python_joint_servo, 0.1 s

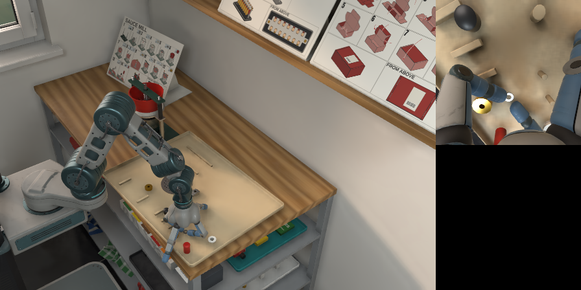R joints 50 -4 21 127 -2 31 20, 387 -346 -10, 3 1 -100, 42 -91 0, 14, tips 0 -16 127, 128 0 134, 0 17 127, -124 0 138. Torso joints 594. Base. Camera -182 -1283 1263, 47 62 -63, 80 -59 1
arm.servo_j([0.873, -0.065, 0.375, 2.219, -0.029, 0.539, 0.345])
arm.gripper.move(0.014)
arm.move_thumb(0.000, -0.016, 0.127)
arm.move_index(0.128, 0.000, 0.134)
arm.move_middle(0.000, 0.017, 0.127)
arm.move_ring(-0.124, 0.000, 0.138)
torso.move(0.594)
base.move(0.000, 0.000, 0.000)

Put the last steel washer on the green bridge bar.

arm.servo_j([0.855, -0.071, 0.408, 2.209, -0.001, 0.527, 0.354])
arm.move_thumb(0.000, -0.017, 0.128)
arm.move_index(0.125, 0.000, 0.137)
arm.move_middle(0.000, 0.017, 0.128)
